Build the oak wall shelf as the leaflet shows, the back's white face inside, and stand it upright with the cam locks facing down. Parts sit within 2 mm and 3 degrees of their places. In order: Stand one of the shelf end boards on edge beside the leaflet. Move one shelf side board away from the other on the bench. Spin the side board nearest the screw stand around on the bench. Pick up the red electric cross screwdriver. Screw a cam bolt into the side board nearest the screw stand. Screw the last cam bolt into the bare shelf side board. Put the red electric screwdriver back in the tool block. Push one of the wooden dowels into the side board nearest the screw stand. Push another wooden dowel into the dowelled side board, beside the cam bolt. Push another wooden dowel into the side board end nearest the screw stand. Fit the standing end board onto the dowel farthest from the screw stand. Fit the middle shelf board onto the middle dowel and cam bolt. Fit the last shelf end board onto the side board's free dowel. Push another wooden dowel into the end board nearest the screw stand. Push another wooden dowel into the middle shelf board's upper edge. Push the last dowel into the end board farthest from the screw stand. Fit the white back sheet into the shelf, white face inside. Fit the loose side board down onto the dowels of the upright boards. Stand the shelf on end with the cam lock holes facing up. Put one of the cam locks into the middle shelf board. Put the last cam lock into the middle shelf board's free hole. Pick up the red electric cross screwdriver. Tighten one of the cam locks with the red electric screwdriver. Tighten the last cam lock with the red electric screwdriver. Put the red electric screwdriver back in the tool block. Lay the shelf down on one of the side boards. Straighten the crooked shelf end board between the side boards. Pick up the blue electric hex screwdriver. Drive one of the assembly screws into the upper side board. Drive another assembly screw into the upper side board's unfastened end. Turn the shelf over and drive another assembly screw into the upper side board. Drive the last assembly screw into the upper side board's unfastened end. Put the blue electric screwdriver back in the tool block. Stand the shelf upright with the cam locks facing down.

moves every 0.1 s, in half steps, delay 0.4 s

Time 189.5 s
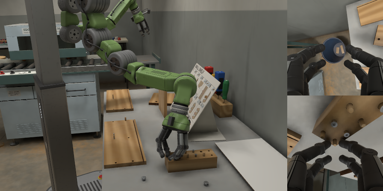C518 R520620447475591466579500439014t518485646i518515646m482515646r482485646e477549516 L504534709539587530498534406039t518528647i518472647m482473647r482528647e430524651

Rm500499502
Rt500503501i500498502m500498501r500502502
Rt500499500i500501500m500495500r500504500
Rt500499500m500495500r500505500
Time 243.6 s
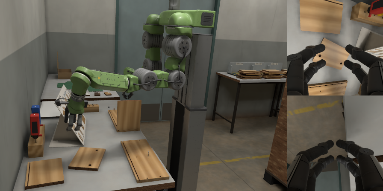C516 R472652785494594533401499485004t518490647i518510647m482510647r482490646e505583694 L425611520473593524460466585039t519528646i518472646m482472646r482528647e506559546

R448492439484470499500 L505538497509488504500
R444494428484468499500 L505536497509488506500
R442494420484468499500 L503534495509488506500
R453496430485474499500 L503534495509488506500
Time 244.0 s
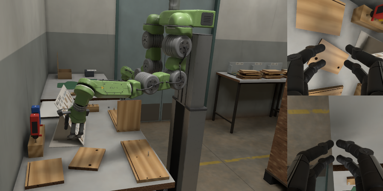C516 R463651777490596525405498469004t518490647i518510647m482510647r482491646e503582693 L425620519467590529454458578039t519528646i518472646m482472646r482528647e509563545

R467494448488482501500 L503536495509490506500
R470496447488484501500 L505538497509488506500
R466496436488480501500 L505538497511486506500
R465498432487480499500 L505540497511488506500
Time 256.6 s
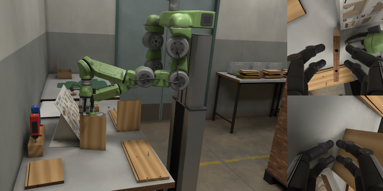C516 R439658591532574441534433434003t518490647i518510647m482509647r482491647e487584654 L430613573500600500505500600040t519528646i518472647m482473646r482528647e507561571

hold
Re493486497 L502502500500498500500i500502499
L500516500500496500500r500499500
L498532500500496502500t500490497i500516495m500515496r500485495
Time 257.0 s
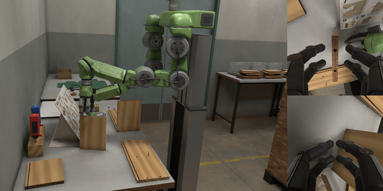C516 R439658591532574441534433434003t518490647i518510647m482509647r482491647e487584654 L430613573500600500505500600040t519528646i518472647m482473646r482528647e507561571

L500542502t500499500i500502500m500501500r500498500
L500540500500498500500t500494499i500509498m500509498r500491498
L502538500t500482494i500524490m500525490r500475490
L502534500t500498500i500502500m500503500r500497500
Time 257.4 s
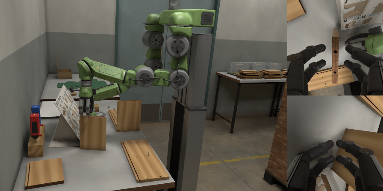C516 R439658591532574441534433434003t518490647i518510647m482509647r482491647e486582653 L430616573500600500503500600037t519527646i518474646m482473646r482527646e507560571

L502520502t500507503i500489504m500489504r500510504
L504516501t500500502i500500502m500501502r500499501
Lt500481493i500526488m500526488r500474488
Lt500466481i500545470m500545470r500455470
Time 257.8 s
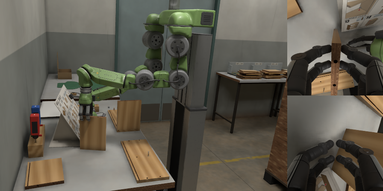C516 R439658591532574441534433434003t518490647i518510647m482509647r482491647e486582653 L430624573500600500502500600011t519515643i518488642m482487642r482514643e507564571

Lt500499500i500501501m500502500r500498500
Lt500485494i500520491m500522490r500478490
Lt500472485i500537476m500539475r500461475
Lt500466478i500544465m500546464r500454465
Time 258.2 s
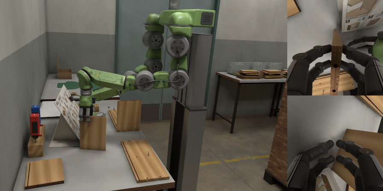C516 R439658591532574441534433434003t518490647i518510647m482509647r482491647e486582653 L430627573500600500502500600010t519515645i518488644m482487644r482514644e507565571

Lm500545465
hold
Lt500468479
hold
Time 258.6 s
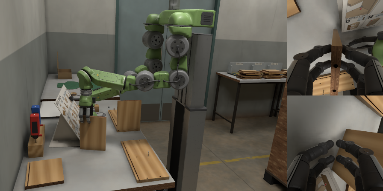C516 R439658591532574441534433434003t518490647i518510647m482509647r482491647e486582653 L430626573500600500502500600009t519513645i518489644m482488644r482513644e507565571

hold
hold
hold
L502496500
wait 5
R489474517506504507500 L504476501
R474450532509506512500 L502454502
R468434542510506516500 L501444506502500502500
R468436543512506516500 L500442510504500501500
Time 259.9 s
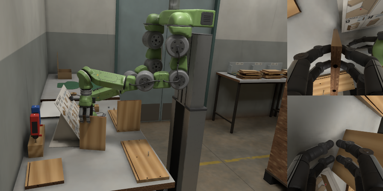C516 R439658591532574441534433434003t518490647i518510647m482509647r482491647e486582653 L430626573500600500502500600009t519513644i518488644m482488644r482513644e507565571

R474446534511506512500 L499438515506498499500
R479458525508506509500 L496434519508498498500e486472501
R476454530508506511500 L496442519508498500500e486484501
R471444537511506514500e501488504 L495450517506498501500e488484501
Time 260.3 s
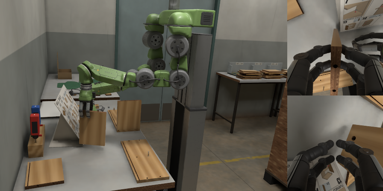C516 R433648598522580445537441429003t518490647i518510647m482509647r482491647e490580656 L430617574499600501502499600009t519513644i518488644m482488644r482513644e507562571

R474448532509504512500 L496438521508498500500e480476502
R481456526508504511500e498496502 L494420528510496500500e478464503
R480454531508506511500 L493422526510496500500
R473446536509506512500 L494436522508498500500
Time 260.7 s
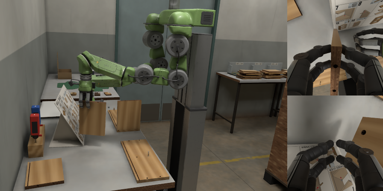C516 R427638605512585449538449423003t518490647i518510647m482509647r482491647e493577658 L428605578498600507500493600009t519513644i518488644m482488644r482513644e506557571

R472446532509506512500 L494444520506498501500e478474503
R479456527508504511500e496480501 L492446520506498499500e484494501
R478454529510504510500 L488442521508496498500
R474446532511506512500 L484440522508494498500
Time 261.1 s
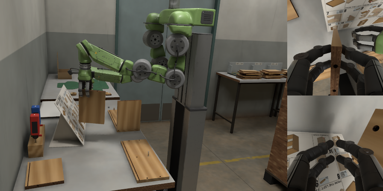C516 R421627612503589455539457418003t518490647i518510647m482509647r482491647e494575659 L426590583497599513498487599009t519513644i518488644m482488644r482513644e503551572

R474448532509506512500 L480450523506492499500
R478454531509506512500 L476462521504490499500
R478452529509506512500 L470474521502484498500
R478452529508506511500e486494501 L467482517501480496500
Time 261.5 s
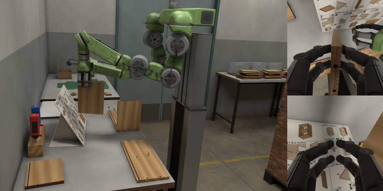C516 R415617619493592461539466414003t518490647i518510647m482509647r482491647e494571660 L424579588497598518496482598009t519513644i518488644m482488644r482513644e498546573

R474450532511506512500e482496500 L478490511
R474450532511506512500e484494499
R478452529508506511500e484490499
R483456524508504511500
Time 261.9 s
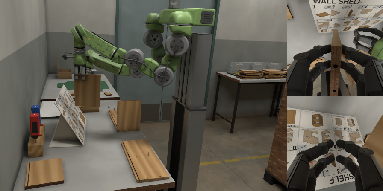C516 R409607626483593467538475411003t518490647i518510647m482509647r482491647e493568660 L417572593497598519486480597009t519513644i518488644m482488644r482513644e493538574

R486462521508504511500
R484464522506504509500e484498499 Le496496499
R478454529508506511500
R471444535511506514500
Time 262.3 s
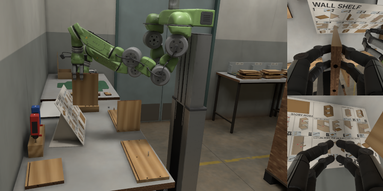C516 R403597633475593474536484408003t518490647i518510647m482509647r482491647e490567661 L415571594497598519483480596009t519513644i518488644m482488644r482513644e489536575

R474448532509506512500
R481458526508506511500
R478452529509506512500
R472442534511506514500
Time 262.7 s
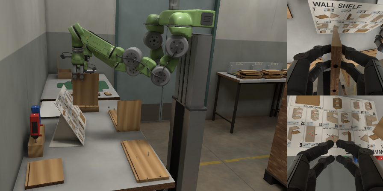C516 R398588639466592481533493406003t518490647i518510647m482509647r482491647e487565661 L415571594497598519483480597009t519513644i518488644m482488644r482513644e490536575

R471438539512506516500
R472444534511506514500
R484466522506506509500
R497486507
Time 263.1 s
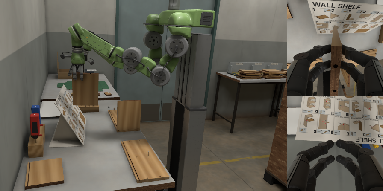C516 R391577646458590488529501404003t518490647i518510647m482509647r482491647e484562661 L415571594497598519483480597009t519513644i518488644m482488644r482513644e490536575

hold
hold
hold
Lt500469480
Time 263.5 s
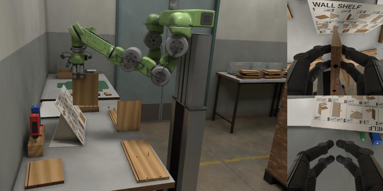C516 R386568652451587495525509404003t518490647i518510647m482509647r482491647e480559661 L415571594497598519483480597009t519513644i518488644m482488644r482513644e490536575

L502498498
L504500497
hold
hold
hold
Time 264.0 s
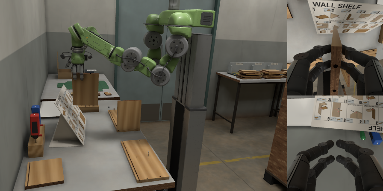C516 R386568652450587495525509404003t518490647i518510647m482509647r482491647e480559661 L415571594497598519483480597009t519513644i518489644m482488644r482513644e490536575

B499499500
B495494500
R504498499 B490487500
B484480500
B478474500
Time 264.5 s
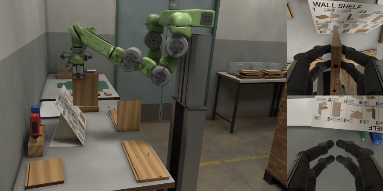C516 R386568652450587495525509404003t518490647i518510647m482509647r482491647e480559661 L415572594497598519483480597009t519513644i518489644m482488644r482513644e490536575

B473468500
B469463500
B466458500
B462454500
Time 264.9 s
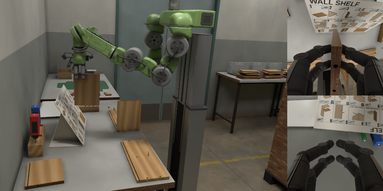C516 R388568656451587496525510404003t518490647i518510647m482509647r482491647e482559667 L417572598497598520483480596009t519513644i518489644m482488644r482513644e493536580

B459451500
R502500502 B457448500
L505494503500498500500 B456446499
B455446499
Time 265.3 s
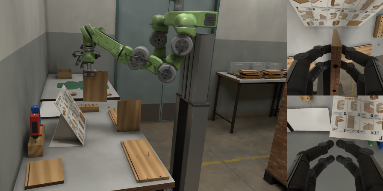C516 R397568676450587495525509404003t518490647i518510647m482509647r482491647e491559685 L426572618497598520483480596009t519513644i518489644m482488644r482513644e501536599

B455445500
B455446500
B457447500
B459450500
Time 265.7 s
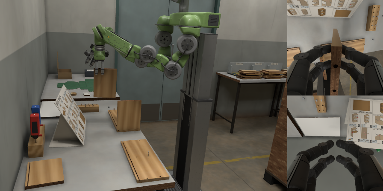C516 R407568699450587496525509404003t518490647i518510647m482509647r482491647e502559712 L436572640497598520483480596009t519513644i518489644m482488644r482513644e512536625

L503498495 B461453500
B464457500
B468462500
B473467500
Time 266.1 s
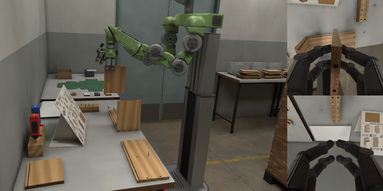C516 R421568731450587495525509404003t518490647i518510647m482509647r482491647e514559739 L450572672497598519482480596009t519513644i518489644m482488644r482513644e524536653

B477472500
B482478500
B488485500
B494492500
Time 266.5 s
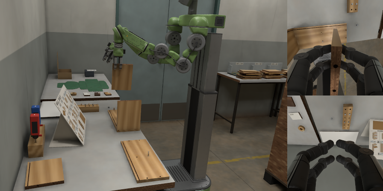C516 R431568753450587495525509404003t518490647i518510647m482509647r482491647e524559762 L460572695497598519482481596009t519513644i518489644m482488644r482513644e534536675

hold
hold
hold
hold
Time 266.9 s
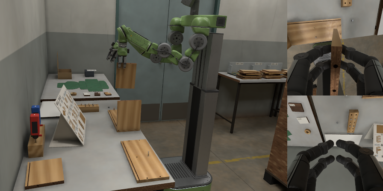C516 R436568765450587495525509404003t518490647i518510647m482509647r482491647e529559773 L465572706497598519482481596009t519513644i518489644m482488644r482513644e539536687

hold
hold
hold
hold
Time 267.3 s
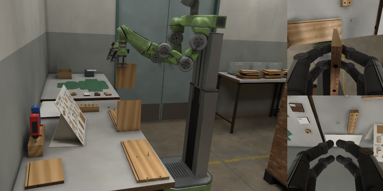C516 R436568764451587496525509404003t518490647i518510647m482509647r482491647e530559774 L465572706497598520482480596009t519513644i518489644m482488644r482513644e540536687

hold
L494528491496494499500
L489558486491490496500
L490574484491490496500
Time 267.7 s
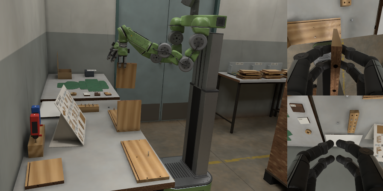C516 R437568765450587495525509404003t518490647i518510647m482509647r482491647e530559774 L465572707497598519482480596009t519513644i518489644m482488644r482513644e540536688

L492572481489492498500
L498562482491494498500
L503550483494496499500
L502554481492498500500
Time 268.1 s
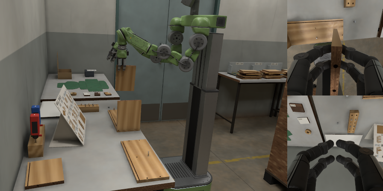C516 R436568765450587495525509404003t518490647i518510647m482509647r482491647e530559774 L464578705498599516478484596009t519513644i518489644m482488644r482513644e539540688

L501566477491498498500
L502560481492498500500
L503546483494498499500
L502546481494500499500
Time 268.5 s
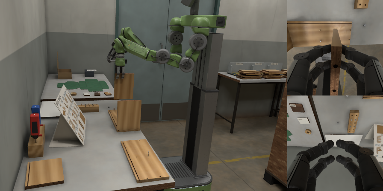C516 R436568765450587495525509404003t518490647i518510647m482509647r482491647e530559774 L462592701499600510473490596009t519513644i518489644m482488644r482513644e538547688

L502550479494500499500t499469481m500545464r500455464
L503532485496498499500
hold
hold
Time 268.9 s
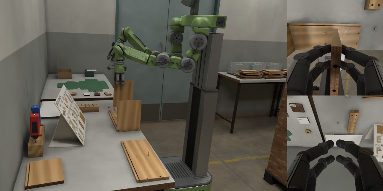C516 R436568765450587495525509404003t518490647i518510647m482509647r482491647e530559774 L462605697500600504472496596009t519513644i518489644m482488644r482513644e538554688

hold
hold
hold
hold
